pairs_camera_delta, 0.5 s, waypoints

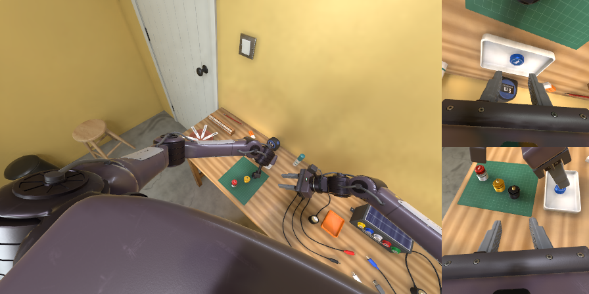R 287 156 678, -65 9 75, 48 -72 50, 45. L 228 46 781, 27 5 96, -88 -38 27, 42. Base. Camera 734, 0 -57 -82

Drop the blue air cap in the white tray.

R: position x=+0 y=+0 z=+0 | L: position x=-13 y=-14 z=-64 rotation rx=-0.1 ry=-0.1 rz=+0.0 | base forward=+0 left=+0 turn_left=+0.0
